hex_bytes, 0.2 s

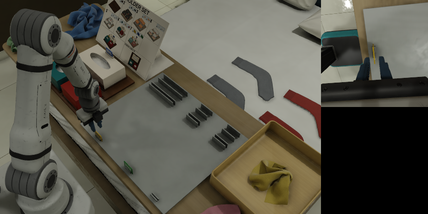R -253 1060 795, 0 100 0, 75 -1 66, 20. Camera 1145, 0 76 65, 100 0 0

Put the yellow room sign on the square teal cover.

7F67F880F800800800D18
